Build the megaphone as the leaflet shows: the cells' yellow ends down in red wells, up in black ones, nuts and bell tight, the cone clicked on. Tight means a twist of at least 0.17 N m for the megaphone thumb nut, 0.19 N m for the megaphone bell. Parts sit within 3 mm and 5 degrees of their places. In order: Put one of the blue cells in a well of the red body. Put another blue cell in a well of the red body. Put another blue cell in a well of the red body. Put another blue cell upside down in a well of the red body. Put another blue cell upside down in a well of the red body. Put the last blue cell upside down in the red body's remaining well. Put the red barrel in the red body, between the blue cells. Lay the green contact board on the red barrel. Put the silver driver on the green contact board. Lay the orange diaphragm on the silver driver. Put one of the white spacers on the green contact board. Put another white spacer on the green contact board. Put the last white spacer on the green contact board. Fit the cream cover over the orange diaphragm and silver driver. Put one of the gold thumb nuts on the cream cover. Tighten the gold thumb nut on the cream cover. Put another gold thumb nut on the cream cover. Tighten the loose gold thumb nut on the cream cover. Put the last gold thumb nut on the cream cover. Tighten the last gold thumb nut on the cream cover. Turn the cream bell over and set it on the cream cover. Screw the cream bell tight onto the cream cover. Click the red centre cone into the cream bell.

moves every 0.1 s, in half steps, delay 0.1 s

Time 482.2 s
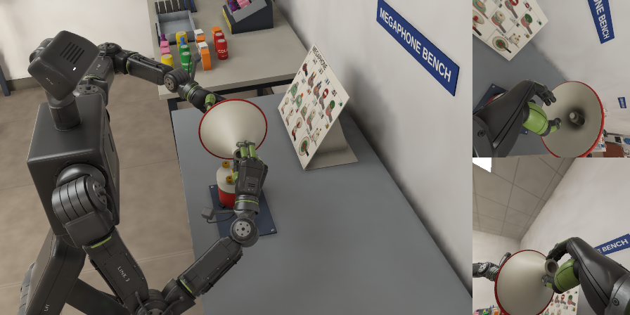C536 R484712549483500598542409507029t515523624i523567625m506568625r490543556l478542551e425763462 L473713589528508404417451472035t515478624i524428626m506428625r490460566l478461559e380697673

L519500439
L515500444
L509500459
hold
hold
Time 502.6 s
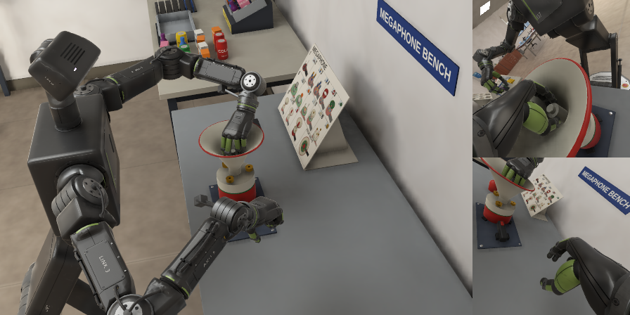C536 R496739504513598518556478580044t515517624i524576625m507577625r490540566l479539559e431714418 L475746595491599488566515574025t515475624i525436626m507435625r490458556l478458551e432694648

L498496501502582501500
L498496501502562501500
L499496504502536501500t502476492m499514494
L499496504502514501500t502483496i498512496m499510496r499499500
Lt502481495i498513496m499511495
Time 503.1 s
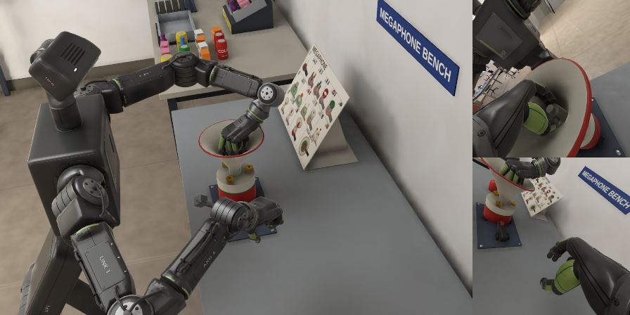C536 R496739504513598518556478580044t515517624i524576625m507577625r490540566l479539559e431714418 L475746595486599495593514534025t515476624i524436626m506435626r490457556l478458551e441693637

Lt502478493i497515495m499513494
Lt503474492i497516495m500514494
Lt503477493i497515495m500513495
L499496502500494500500t501490498i499507498m500506498
L499492504500488500500t500501500i501500500m499500500
L499488504500470500500t500503500i500498500m500498500e487490519
L497484503500450500500t501504500i500496500m500496500
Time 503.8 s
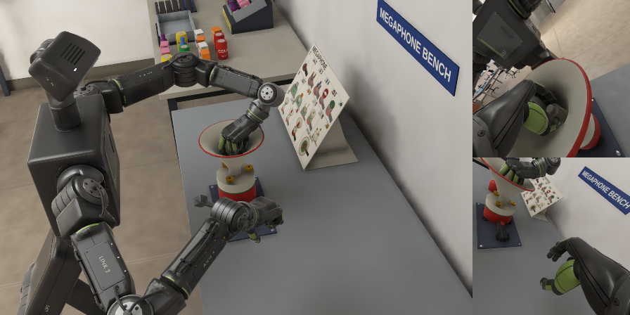C536 R496739504513598518556478580044t515517624i524576625m507577625r490540566l479539559e431714418 L475746595487599494591515540028t514477624i525434626m506434626r490457556l478458551e440692639

L497488503501426498500m500498499
L495496503500406500500t500499500e434500575
L495496503500396500500i500497499m500498499r500502503l500502504
L496496501498394499500r500501503l500501503e409494577
L496496501498394499500i499499500r500502506l501502506
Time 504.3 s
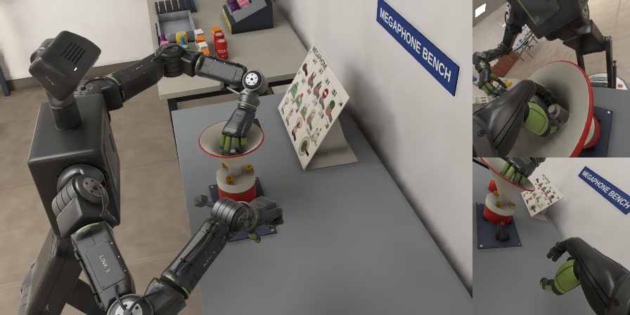C536 R496739504513598518556478580044t515517624i524576625m507577625r490540566l479539559e431714418 L475744595495599488537513592033t515478624i524430625m506430625r490458558l478460553e422691657

L496498501498394499500r500500504l501501504
L496498499498404499500r500500504l500500503e423478539
L497496497498420499500r500500502l500500502
L497496497498430499500r500500502e461462512
L497498497498438499500
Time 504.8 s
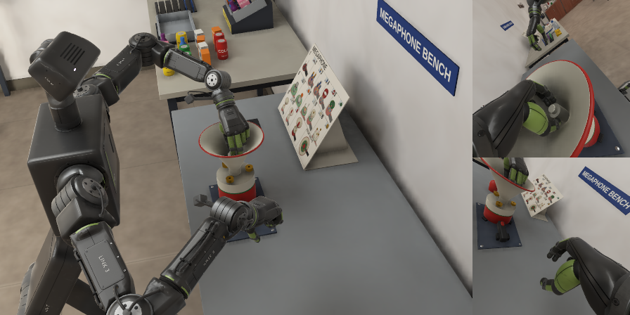C536 R496739504513598518556478580044t515517624i524576625m507577625r490540566l479539559e431714418 L475744595506599489454512588033t515478624i523429626m506429625r490459564l478461558e403684667

L496496499498446499500r500500501l501500501
L496498499498452499500r500501501e489498503
L496498499500450500500e495520505
L496500499500444500500r500501501
L500498500500438500500
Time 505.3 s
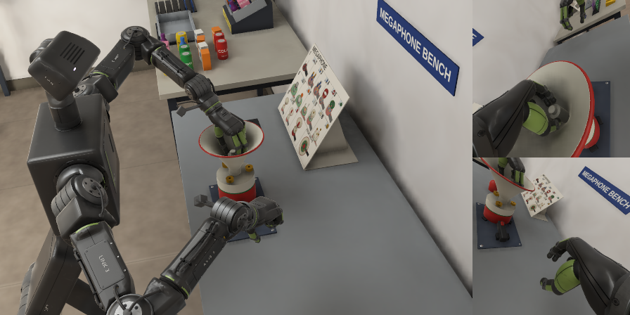C536 R496739504513598518556478580044t515517624i524576625m507577625r490540566l479539559e431714418 L474745595510599493417513554033t515478624i523429626m506429625r490459565l479461559e401683668

L500498500500432500500
L501498498501418498500
L501496498501410498500
L501496498501416498500e594492445
L500498500502426501500
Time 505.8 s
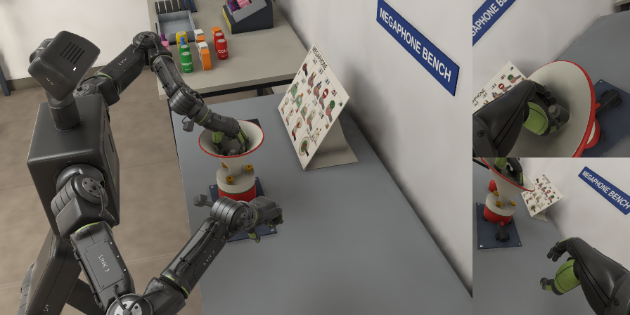C536 R496739504513598518556478580044t515517624i524576625m507577625r490540566l479539559e431714418 L475744595514599501402514486033t515478624i523429626m506429625r490460566l479461559e417685660

L498504499502444501500
L498508499502464501500
L498506501501482502500t501498501
hold
Lm501499501
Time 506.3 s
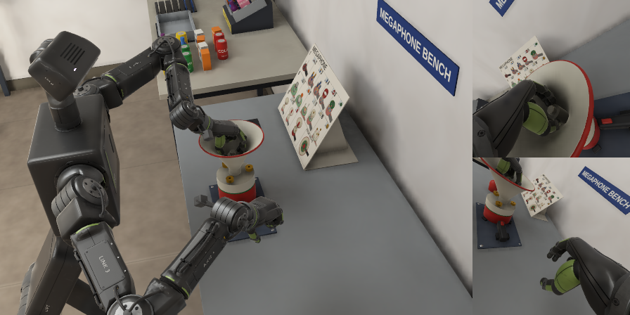C536 R496739504513598518556478580044t515517624i524576625m507577625r490540566l479539559e431714418 L475745595512599507414514451033t514478625i523429626m506430625r490460566l479461559e428685652

Lt501498500
Lt501497500i500506500m500504501
L499504502t500498499m500505500
L499506504i500506499m500506499
L499504504500498500500i500501499m500506499
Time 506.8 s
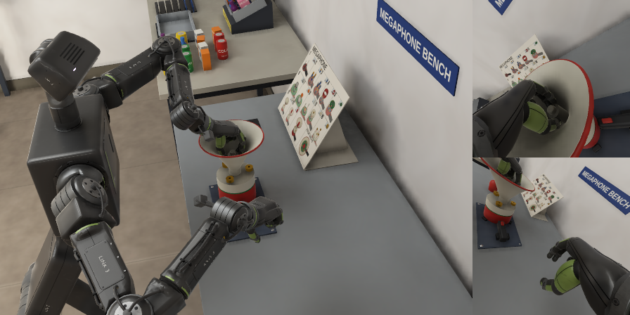C536 R496739504513598518556478580044t515517624i524576625m507577625r490540566l479539559e431714418 L475746595512599507414514451029t515478625i523434626m506434625r490460566l479461559e428686652

Lt500499500m500505500
Lt500492498i500504499m500502499
L496500501500506500500t501480495i499509498m499506497r500500497l500500498
L496500501500522500500t502470491i498513496m499511494
L497500503500542500500t502471491i498514496m499512495r500500497l501500497e455494537
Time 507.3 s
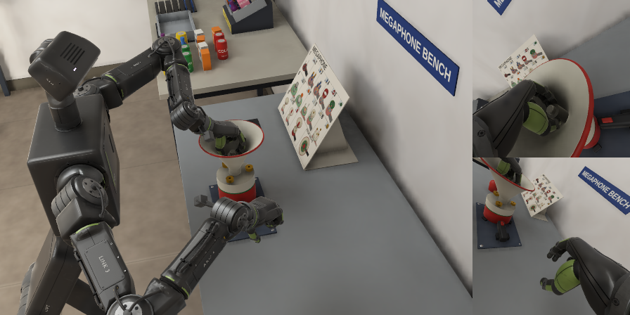C536 R496739504513598518556478580044t515517624i524576625m507577625r490540566l479539559e431714418 L475746595512599507411514457026t516476624i524435625m506436625r490460564l479461558e426686654

L497500503500566500500m500512495r500500497
L497500503500582500500l501499498
L497500503498586499500i498515495r500500497l500500498e407500553
L497502503498586499500l500500498e424486535
L497500503498576499500r500499497l500500498
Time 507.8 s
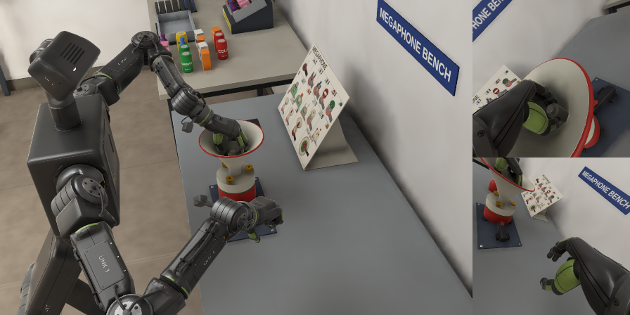C536 R496739504513598518556478580044t515517624i524576625m507577625r490540566l479539559e431714418 L475746595512599497404513526025t516475624i524435625m506436625r490460560l479460554e405684666

L496500501498562499500
L496500501498554499500r500499498l500499498
L497500503498550499500
L497500503500546500500e502506501
L498500501500546500500r500499499l500499499e508526500
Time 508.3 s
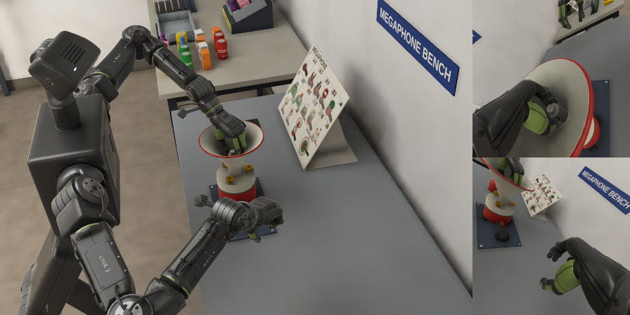C536 R496739504513598518556478580044t515517624i524576625m507577625r490540566l479539559e431714418 L475746595509599491429513570025t516475624i524435625m506435625r490459557l478459552e401682667

L497500503500548500500
L499500504500556500500
L499500504500568500500r500499499
L498500501498576499500
L498500501498588501500
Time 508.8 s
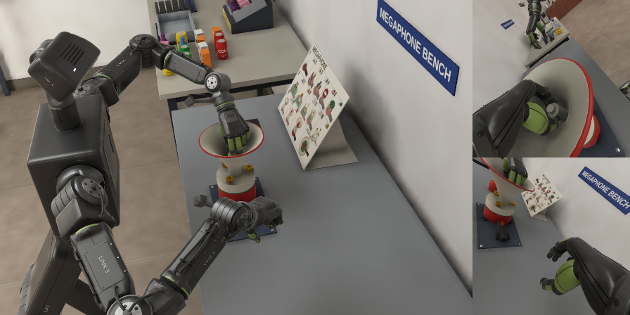C536 R496739504513598518556478580044t515517624i524576625m507577625r490540566l479539559e431714418 L475746595503599487478513597025t516475624i524435625m506435625r490458556l478459551e409690665

L498498501499600502500
L498498501500606500500e597510433
L498498501500606500500
L498498501500600500500
L498498501499588502500e570502426
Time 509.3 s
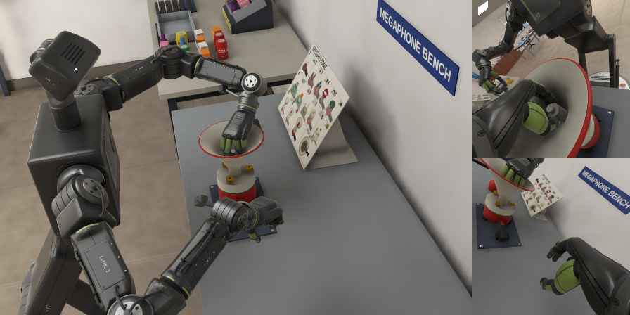C536 R496739504513598518556478580044t515517624i524576625m507577625r490540566l479539559e431714418 L475746595491599490565514575025t515475624i524435625m506435625r490458556l478459551e432694648

L497498503499570502500
L497498503500550500500
L497498503500528500500
hold
hold
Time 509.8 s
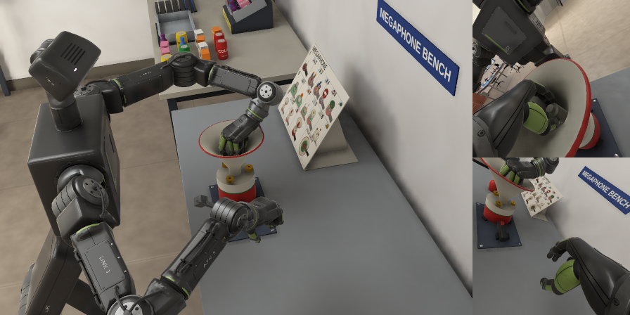C536 R496739504513598518556478580044t515517624i524576625m507577625r490540566l479539559e431714418 L475746595487599493589515543025t515475624i524435625m506435625r490458556l478459551e440694639

L497496503502492501500t502479494i498513496m499511495
L497492503502482501500t501492499i499505499m500505499
Re500502500 L497488503500462500500t500501500i500499500m500499500e480490528
L497486503498442499500t501503500i500497500m500497500e465486544
L497486503499420498500t502503500i500496500m500497499
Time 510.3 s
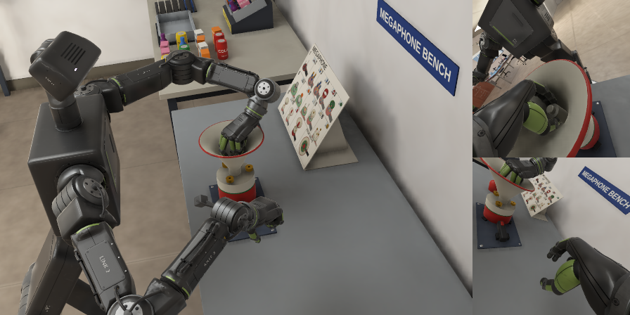C536 R496739504513598518556478580044t515517624i524576625m507577625r490540566l479539559e431714418 L475745595489599491575514564029t513477624i524433626m506432626r490458556l478459551e436692644

L496492501501402498500
L496494501500394500500t500501500
L496496501498392501500t500499500i500499500m500499500r500501502l500501501e404492571
L498496499496394499500m500499500r500503503l500501504
L498496499499400498500
